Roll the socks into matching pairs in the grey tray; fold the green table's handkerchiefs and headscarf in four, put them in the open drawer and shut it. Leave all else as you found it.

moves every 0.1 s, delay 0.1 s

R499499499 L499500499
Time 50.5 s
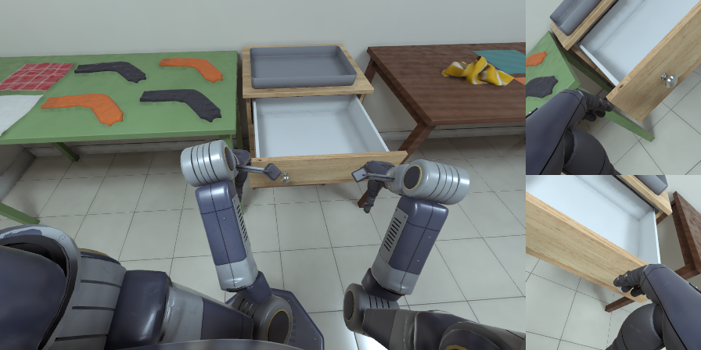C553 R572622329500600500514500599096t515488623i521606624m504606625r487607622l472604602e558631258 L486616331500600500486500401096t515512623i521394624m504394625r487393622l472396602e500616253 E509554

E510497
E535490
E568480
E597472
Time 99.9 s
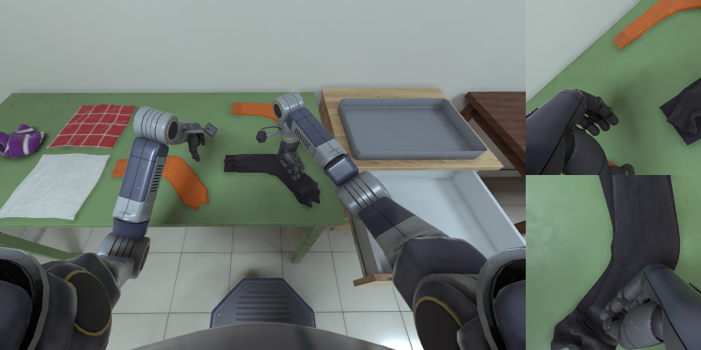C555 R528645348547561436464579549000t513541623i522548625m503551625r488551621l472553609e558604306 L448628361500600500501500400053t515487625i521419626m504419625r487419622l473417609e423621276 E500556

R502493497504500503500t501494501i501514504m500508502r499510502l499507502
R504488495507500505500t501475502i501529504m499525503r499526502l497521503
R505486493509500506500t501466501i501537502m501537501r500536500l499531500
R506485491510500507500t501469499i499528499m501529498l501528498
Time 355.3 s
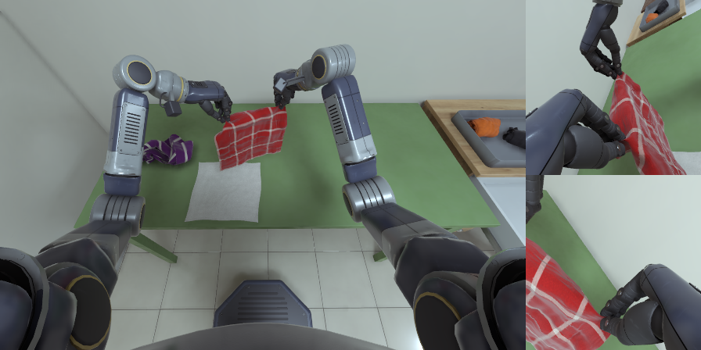C555 R514601386492599515449483584000t516540625i522551626m508550626r487547622l472549609e560605304 L472601369523596515419527449000t514460625i521447626m504447626r487453622l472451610e421607294 E500556

R506498496501492501500 L511499480501493500500
R505499495500491500500 L512500478501492500500
R505500495500490500500 L514501477501491499500
R505499495500490501500 L515500475502491498500
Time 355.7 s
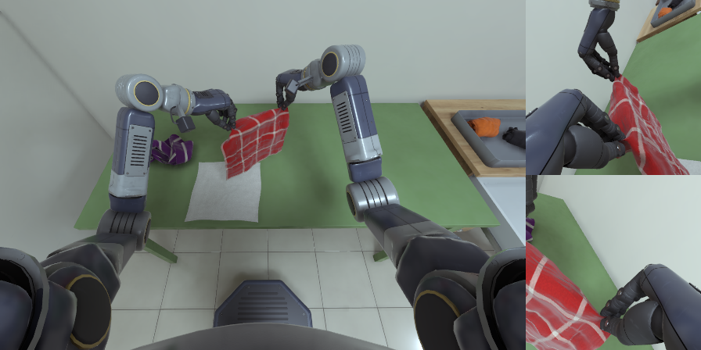C555 R515601385489598514439482577000t516540625i522551626m508550627r487547622l472549609e562605304 L477601360522596519426529440000t514460625i521447626m504447626r487453622l472451610e423614288 E500556

R504499494500489501500 L516499474502491499500
R504499493501488500500 L518499473501490499500t505464481
R504499493501488500500 L520500473501490499500
R503499492500488501500 L521500473502490499500
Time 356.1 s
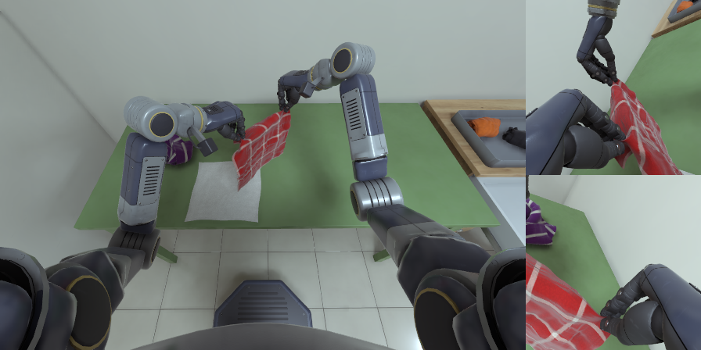C555 R517601382487598512427482566000t516540625i522551626m508550627r487547622l472549609e564604304 L485601350521595525437532430000t514458625i521446627m504448626r487453622l472451610e428620281 E500556

R502499492500487501500 L521500474502489499500
R502499491501487501500 L521500474501489499500
R501499490501487501500 L522500474501490499500
R500499490500487500500 L522500475502490499500t505465482
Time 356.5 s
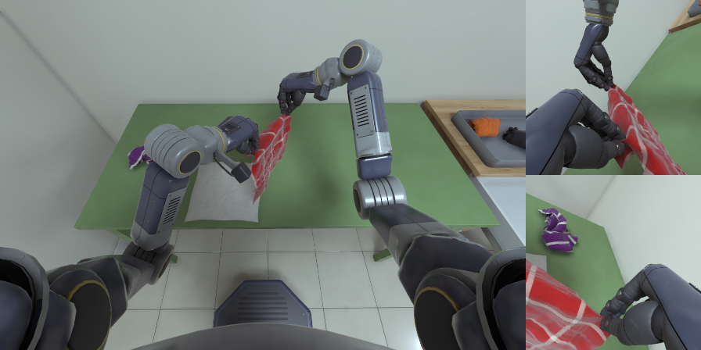C555 R517601379483598510416480551000t516540625i522551626m508550627r487547622l472549609e565603305 L494601339518593531450535421000t514458625i521446627m504448626r487453622l472451610e434625275 E500556

R500499490500488500500 L522500477502489499500
R500499489500488501500 L521500478502489499500
R499499489501488501500 L521500479501490499500
R498499489501489500500 L521500481501491500500e514495514
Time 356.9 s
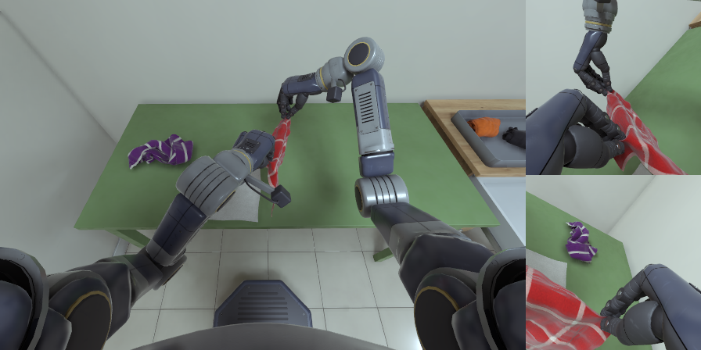C555 R517602374481598507408480534000t515540625i522551626m508550627r487547622l472549609e566602305 L504601329514592537465539415000t514457625i521446627m504448626r487453622l472451610e441627274 E500556

R498499489500490500500 L520500483501492500500e515493515
R499499489500491500500 L518501484501493500500e517494513
R498499490501491501500 L517501486501493500500
R498498491501492501500 L515500488501494500500
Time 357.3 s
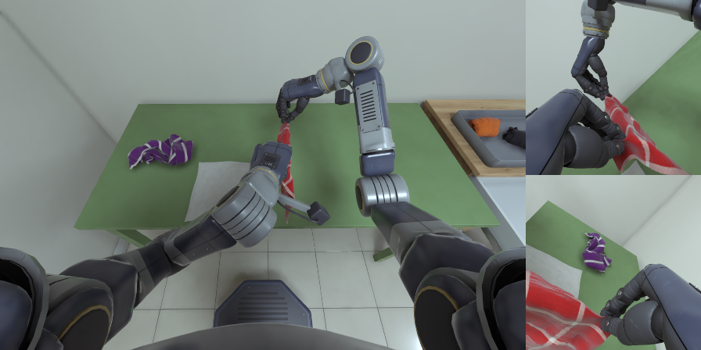C555 R517602369480598504404480520000t515540625i522551626m508551627r487547622l472549609e566602306 L512601323511591540476541412000t514457625i521446627m504448626r487453622l472451610e448625279 E500556

R498498492500494500500 L513500489501495500500
R499499495500496500500 L507500493500497500500
L502500497
hold
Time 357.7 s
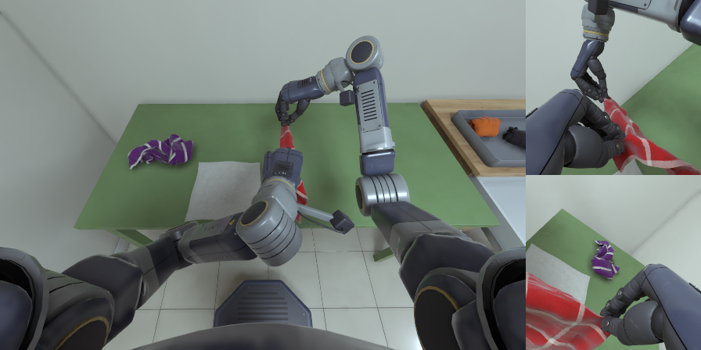C555 R516602367480598503403479512000t515540625i522551626m508551627r487547622l472549609e566602306 L516601320509590542483543411000t514457625i521446627m504448626r487453622l472451610e454623283 E500556

hold
hold
hold
hold
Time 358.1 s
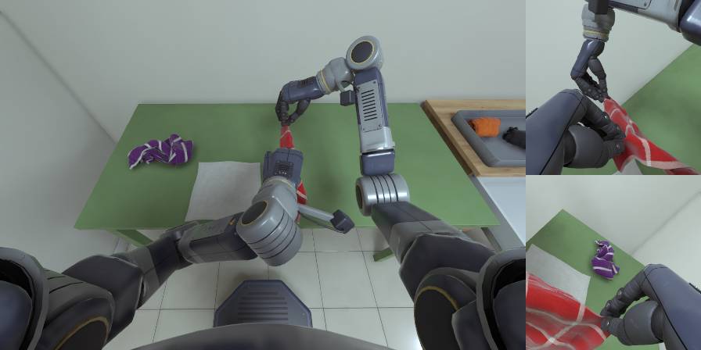C555 R517602367480598503403479512000t515540625i522551626m508551627r487547622l472549609e566602306 L516601320509590542483543411000t514457625i521446627m504448626r487453622l472451610e454623283 E500556

hold
hold
hold
hold
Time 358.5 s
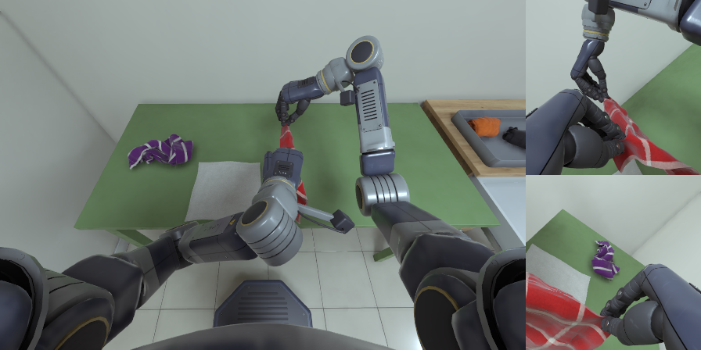C555 R517602367480598503403479512000t515540625i522551626m508551627r487547622l472549609e566602306 L516601320509590542483543411000t514457625i521446627m504447626r487453622l472451610e454623283 E500556

hold
hold
hold
hold
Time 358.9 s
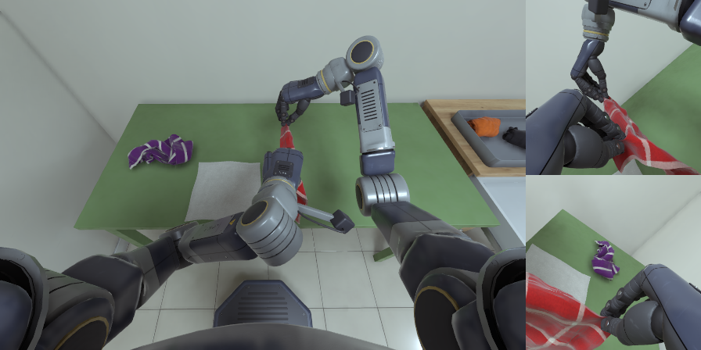C555 R517602367480598503403479512000t515540625i522551626m508551627r487547622l472549609e566602306 L516601320509590542483543411000t514457625i521446627m504447626r487453622l472451610e454623283 E500556

R499500499 L500501499
R500505499500499501500 L501506499
R502510500 L503512499
R504514500501498502500 L504515499
R505515500501497502500 L506517499
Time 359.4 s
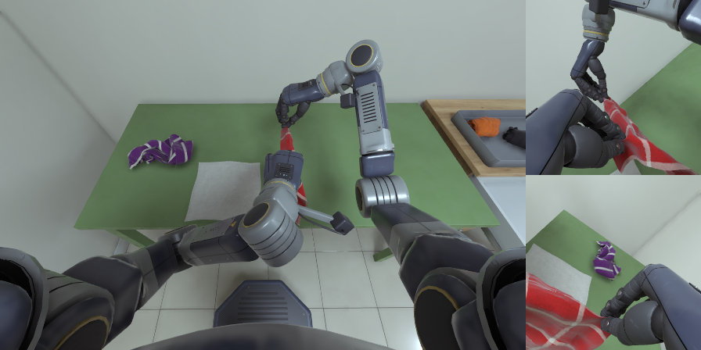C555 R517604367479598502403479512000t515540625i522551626m508551627r487547622l472549609e566603305 L517604320509590542483543411000t514457625i521446627m504447626r487453622l472451610e453624281 E500556

R506515500500497502500 L507517499
R508516500 L509517499499500501500
R511516500501499501500 L511517499498500501500
R513516500 L514518499497501501500
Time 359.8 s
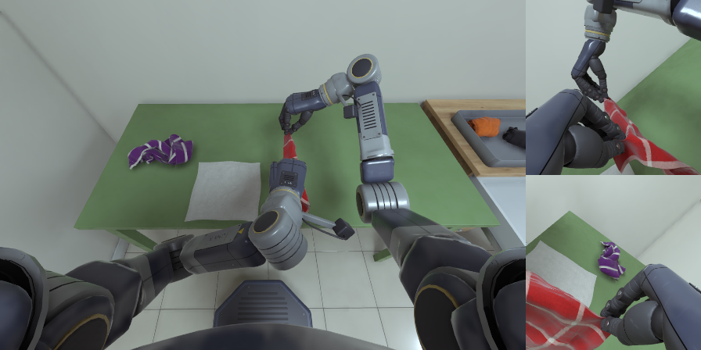C555 R520611367476597501403476508000t515540625i522551626m508551627r487547622l472549609e567606303 L520611320508591542483542411000t514457625i521446627m504447626r487453622l472451610e451626276 E500556

R516515500 L517517499497501501500
R518515500 L518517499497501501500
R519515500 L520516499497501501500
R519515500 L520516499496500501500
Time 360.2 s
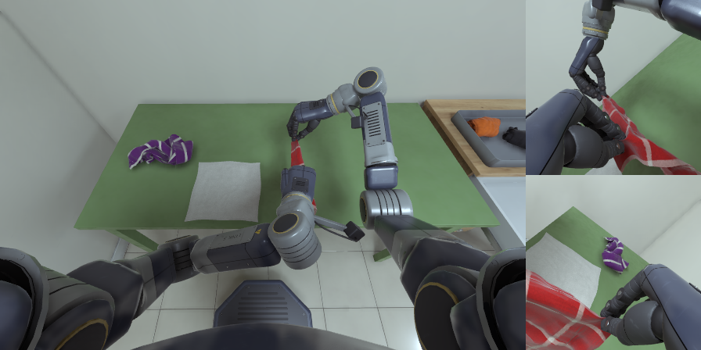C555 R527619367476597502403476507000t515540625i522551626m508551627r487547622l472549609e570608300 L527618320508592538482539410000t514457625i521446627m504447626r487453622l472451610e454626277 E500556

R519515500 L520516499496500501500e511493510
R520514500 L520516499497501501500
R519514500500500499500 L520516499497501501500
R518514500 L519516499496501501500
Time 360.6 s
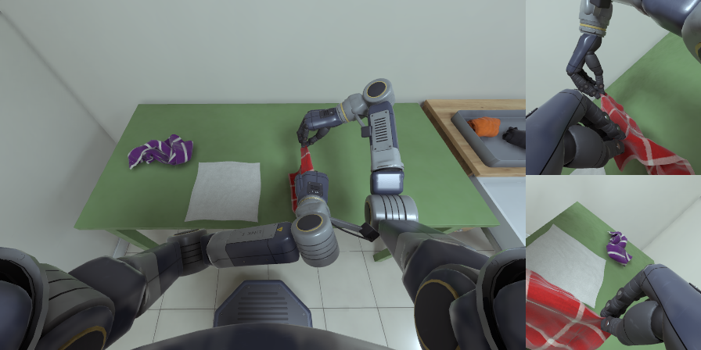C555 R536626367476597502403476507000t515540625i522551626m508551627r487547622l472549609e573610297 L536625320507594534482535408000t514457625i521446627m504447626r487453622l472451610e458624280 E500556

R517514500 L518515499
R517513501501500499500 L517514499497501501500
R516511501501500498500 L517513499497500501500
R515510500 L517512499497500500500
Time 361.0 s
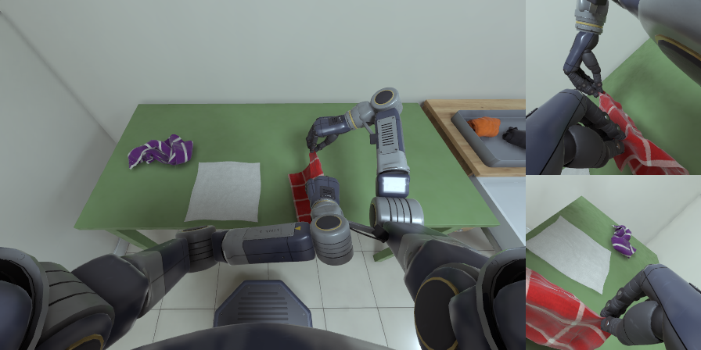C555 R544632367477597501403477507000t515540625i522551626m508551627r487547622l472549609e575610296 L544632320506595530482531407000t514457625i521446627m504447626r487453622l472451610e463622282 E500556

R515509500 L515512498497501500500
R514509501500500499500 L514511499497501501500
R512507501 L512509499
R509506500 L510507498498501501500
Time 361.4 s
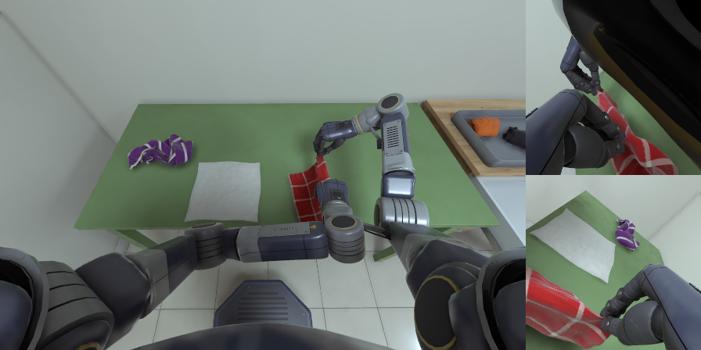C555 R551637367479598501403479507000t515540625i522551626m508551627r487547622l472549609e577609295 L551637321505596527482528406000t514457625i521446627m504447626r487453622l472451610e468620283 E500556

R505502500 L506504498
hold
L499501499499500500500
hold
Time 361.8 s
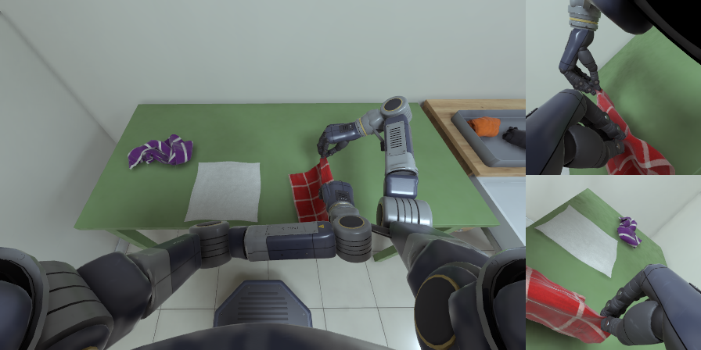C555 R554639367479598501403479507000t515540625i522551626m508551627r487547622l472549609e578609295 L554639321505596526482527405000t514457625i521446627m504447626r487453622l472451610e471619283 E500556

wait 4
L499500498
hold
hold
R498499501 L499501499
R495501501 L496503499498500500500
R492503500501499501500 L493506499
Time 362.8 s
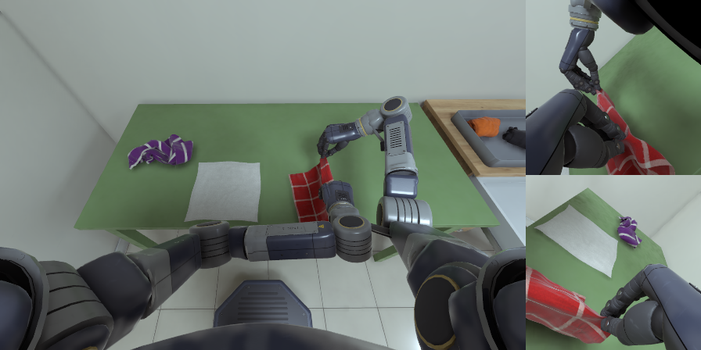C555 R554640367479598501402479507000t515540625i522551626m508551627r487547622l472549609e578609295 L554639321505596526482527405000t514457625i521446627m504447626r487453622l472451610e471619283 E500556

R490505500501499502500 L491507499497499501500
R488506500501499503500 L490508498497499501500
R488507500501499503500 L490510499497499501500
R488508500501499503500 L489511499497498501500
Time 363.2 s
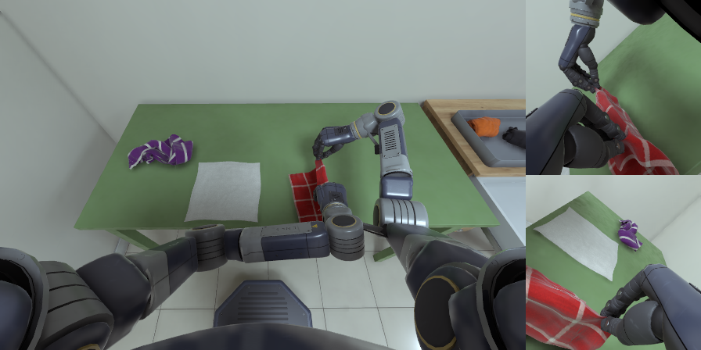C555 R550643367476597501403476506000t515540625i522551626m508551627r487547622l472549609e577610295 L550642320505597523484524404000t514457625i521446627m504447626r487453622l472451610e468620282 E500556

R488509500501498503500 L489511499497498501500
R487510500501498504500 L488512499496498501500
R486510500501498504500 L488513499496498501500
R487511500501498504500 L488513499496499501500e491503499
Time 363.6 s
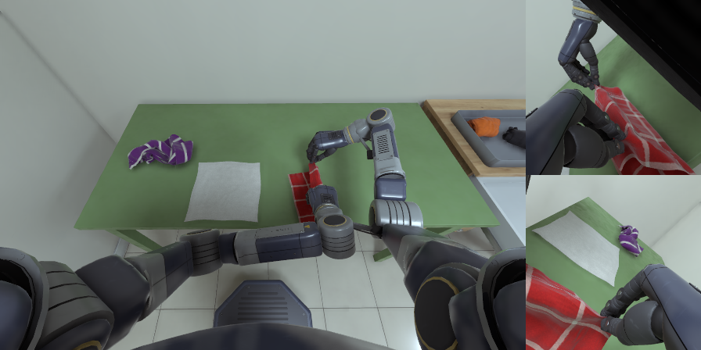C555 R545647367471596501404471503000t515540625i522551626m508551627r487547622l472549609e574611295 L546647321503598519487520403000t514457625i521446627m504447626r487453622l472451610e465623279 E500556

R487512500501498504500 L487514499496499501500
R486512500500498504500 L486514499495499501500
R486512500500498504500 L487514499495499501500
R486512500501498504500 L488515499495499501500
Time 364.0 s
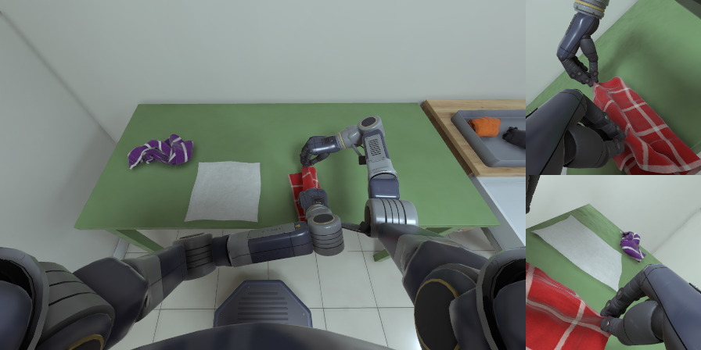C555 R540653366466594499406466500000t515540625i522551626m508551627r487547622l472549609e572611296 L541653320502599514489514402000t514457625i521446627m504447626r487453622l472451610e461624278 E500556

R488512500501498504500 L489515499495499501500
R491512500501498504500 L491515499496499501500
R494512501501498503500 L495515499496500501500
R497512501 L498514499495500501500
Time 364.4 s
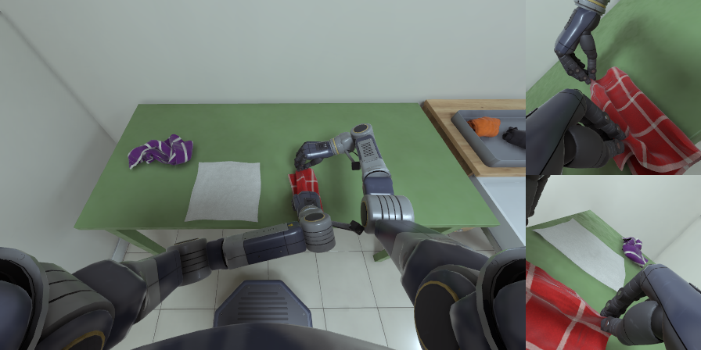C555 R535659366460592498408460497000t515540625i522551626m508551627r487547622l472549609e570610298 L537659320501600509491509401000t514457625i521446627m504447626r487453622l472451610e458626275 E500556

R499511501 L499513500495500501500
R500510501 L500513499495500500500
R501509501 L501512499496500500500
R501508500 L501511498496500501500
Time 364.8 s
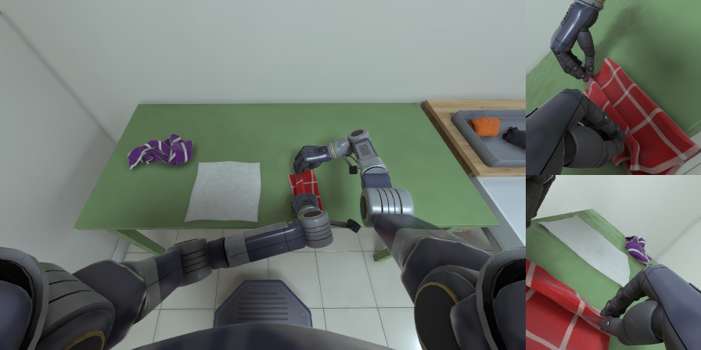C555 R536665366460592498409460496000t515540625i522551626m508551627r487547622l472549609e569607300 L537664321501600503491503400000t514457625i521445627m504447626r487453622l472451610e458626275 E500556

L501507498
hold
R498498501
hold
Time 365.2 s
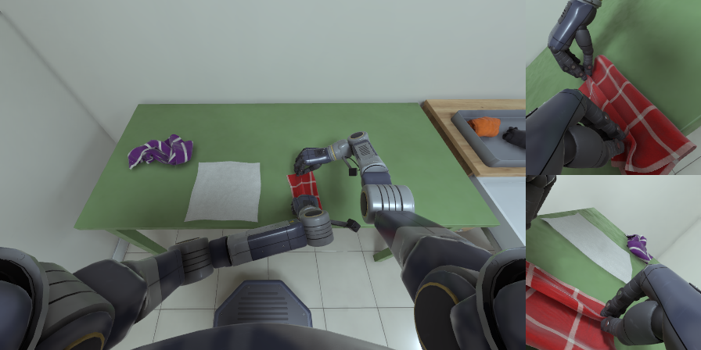C555 R536667366460592498409460496000t515540625i522551626m508551627r487547622l472549609e569606302 L538666321500600501492501400000t514457625i521445627m504447626r487453622l472451610e459626275 E500556

hold
R501491501501501499500 L501494499498502497500
R504484502501501498500 L503487500498503493500
R507481502501502497500 L506484500498503491500
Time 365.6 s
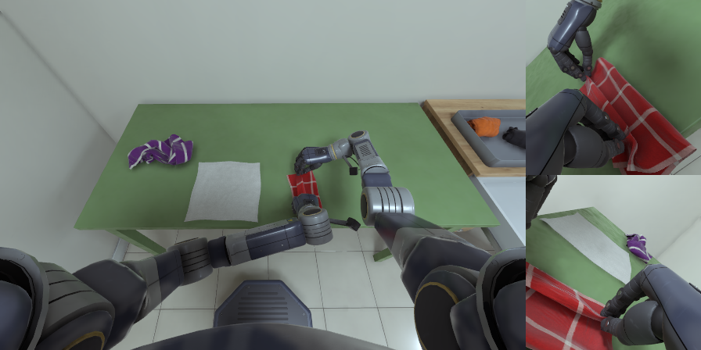C555 R537665366461592498408461496000t515540625i522551626m508551627r487547622l472549609e570607301 L539664321504600500490501400000t514457625i521445627m504447626r487453622l472451610e458626275 E500556

R509480502501502496500 L508484500498504490500
R511481502500502495500e509500496 L511485500497504490500
R513483503500502494500 L514487501497503490500
R516486504501502495500 L517489501498502491500
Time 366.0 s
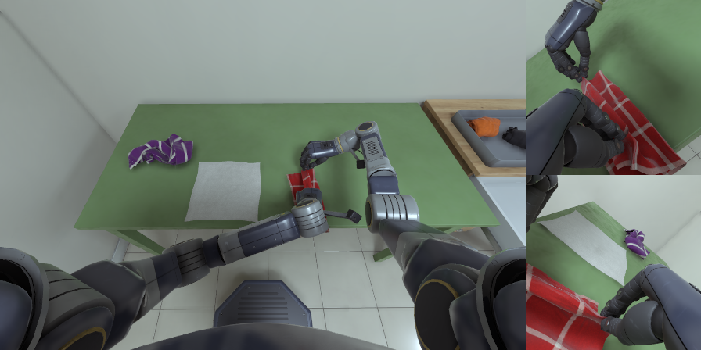C555 R542658367467595499405467499000t515540625i522551626m508551627r487547622l472549609e573609298 L544657322518598498486500401000t514457625i521445627m504447626r487453622l472451610e457627274 E500556

R517489503501502495500 L518492501498501492500
R517491503500502495500 L518495500498501494500
R514493502500502496500 L516496500498501495500
R508495501 L509498499499501497500
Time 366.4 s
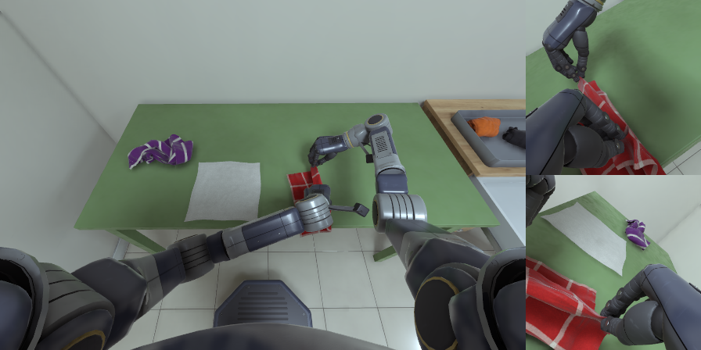C555 R550654368474597500403474502000t515540625i522551626m508551627r487547622l472549609e576608297 L552654323528596496485501401000t514457625i521445627m504447626r487453622l472451610e459625276 E500556

R501497501501500499500
hold
hold
hold
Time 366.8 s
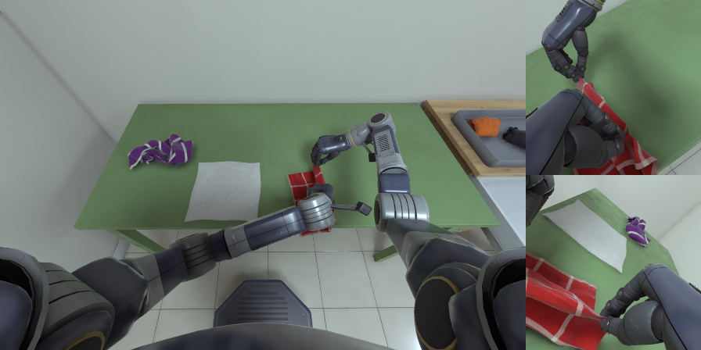C555 R551654369476597500403476502000t515540625i522551626m508551627r487547622l472549609e577608297 L553653323530595496485501401000t514457625i521445627m504447626r487453622l472451610e460625277 E500556

hold
R495501499501500502500 L495502497499500502500
R492503498501499504500 L489503496500498505500
R489505498500498505500 L486504496500497506500
R488506498500498506500 L485506495500497507500
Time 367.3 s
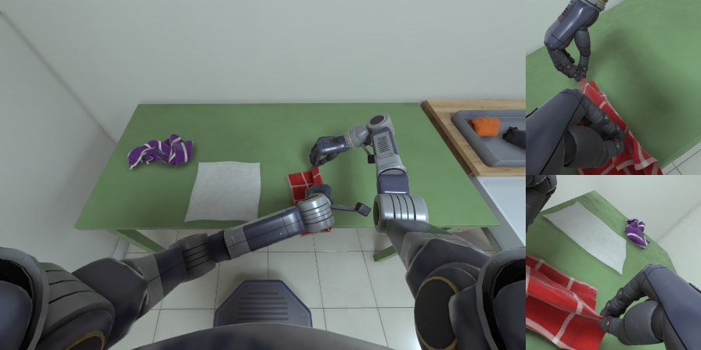C555 R550655368473596500404473501000t515540625i522551626m508551627r487547622l472549609e576608297 L551654323527596497487501401000t514457625i521445627m504447626r487453622l472451610e459625277 E500556

R488508497501498506500 L484508495500497509500
R487509496501498505500 L485510494500496510500e501498503
R487510496501498505500 L485512494500496510500
R488510497501498504500 L486513495500496510500
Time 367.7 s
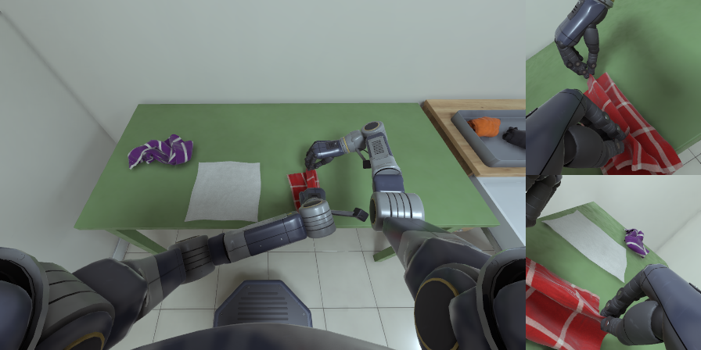C555 R545659367465594499406465498000t515540625i521551626m508551627r487547622l472549609e574608298 L544657321515599499492500400000t514456625i521445627m504447626r487453622l472451610e459625276 E500556

R492510498500498503500 L490515495500496509500
R496511499 L495515497500496507500
R498510499 L498515498499497505500
R498508499 L498513498499498503500
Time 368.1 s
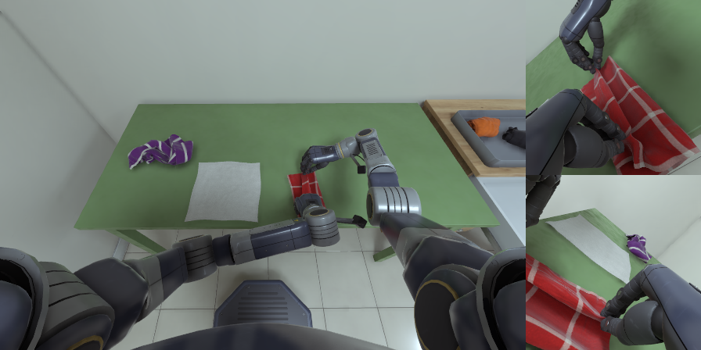C555 R542665366461592497408461496000t515540625i521551626m508551627r487547622l472549609e573606301 L540663320503600501499501400000t514456625i521445627m504447626r487453622l472451610e462625277 E500556

R498504500 L498508498499499502500
hold
hold
hold
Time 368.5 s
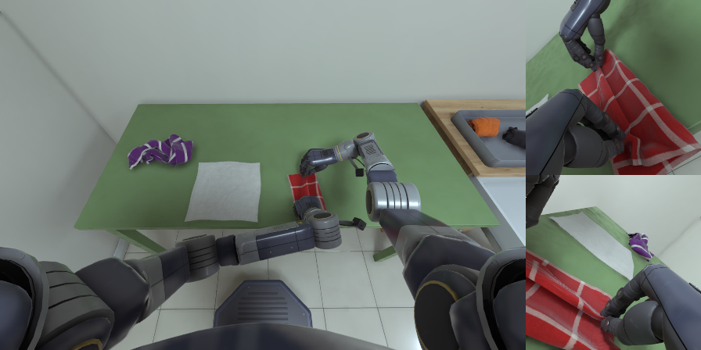C555 R542668365461592497408461496000t515540625i521551626m508551627r487547622l472549609e572604302 L540667320500600501501501400000t514456624i521445627m504447626r487453622l472451610e463625277 E500556

hold
R498498499501500496500t504532484i498483492m497489494r500502500l500502501 L499502497t504471485i498521491m501510495r500498500l500499500
R496498499501500491500t502513493i499498498m496501497r500507500l498509502 L499503496t502489494i499506497m500500497r499490501l499491501
R495498499501500490500t500491499i500515500m496515499r499517501l499518501 L499502495t501510499i500493498m500489499r499485501l499484501
R494497499501500490500t500482499i500519500m497518499r500519500l500520500 L499501495t501519501i500488499m500486500r500484500l501485500
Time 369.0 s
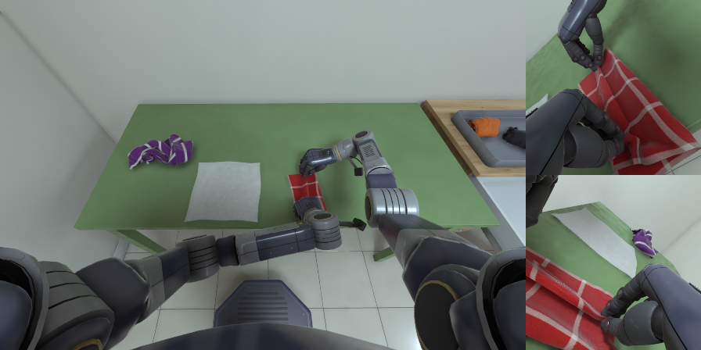C555 R542668365467594498406467495000t515540625i521552626m507552626r487549622l472552610e572608299 L540667319500600501501501400000t514456624i521444627m504446626r487451622l472448610e463625276 E500556

R493498499501500489500t500478501i500517500m499517500l501513499 L499501495t501521501i500487499m500486500l501488499
R493499499501500490500t500487501r501508499l501507499 L499501496t500512501i500491500m500493500r501492499l501495499
R493500499501500490500t500496500r500506500l501504499 L499500497i500498500m500499500l500496499
R493500499501500490500t500501500 L499500497
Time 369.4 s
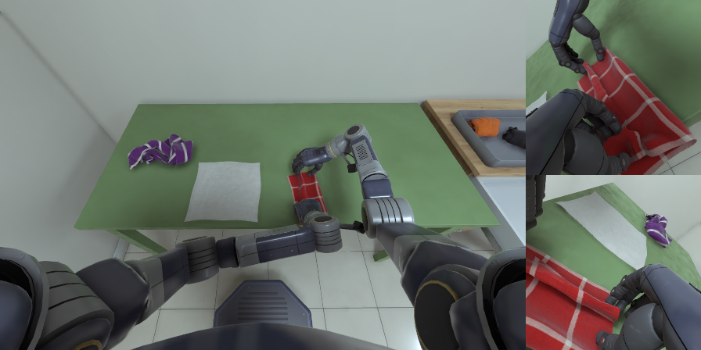C555 R540667365482598499402482495035t515521624i521571626m504571625r487568622l472571610e571612296 L540668317500600500501500400029t515475624i521431626m504431625r487434622l472432610e463625276 E500556

R494500499500500491500 L499500496t500499500i500501500
R495500498500500494500r500501500
R495499498500500497500 L499500498
R496499499
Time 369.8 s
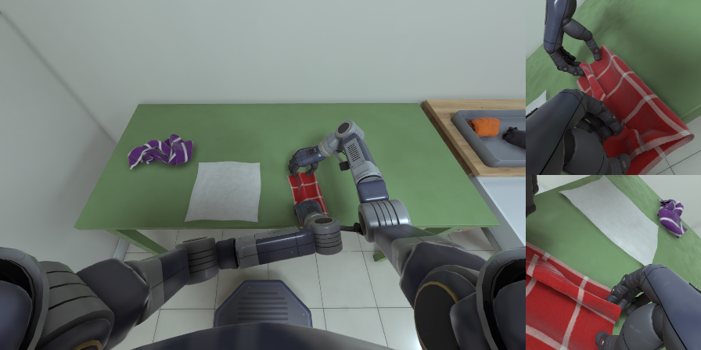C555 R538668365495600500400495495035t515522624i521572626m504572625r487572622l472574609e569613295 L540668316500600500501500400027t515475624i521432626m504432626r488432621l472430609e463625275 E500556

hold
R499498499 L499498499
R499489499501501500500 L499490499500500498500
R499480498500501501500 L498480499500500496500
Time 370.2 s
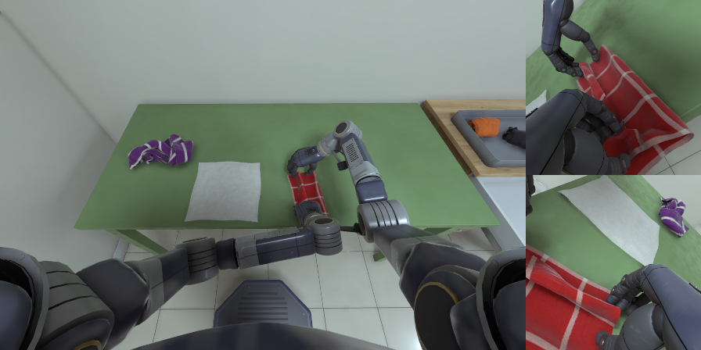C555 R537668365496600500400496495035t515522624i521572626m504572625r487572622l472574609e569613295 L540668316500600500501500400027t515474624i521432626m504432626r488432621l472430609e463625275 E500556

R499474498500501502500 L497474499500500496500
R499472499500502502500 L497472499500499495500
R499474499500502501500e506497502 L498474500500499495500
R499478499500501501500 L498479499500500496500
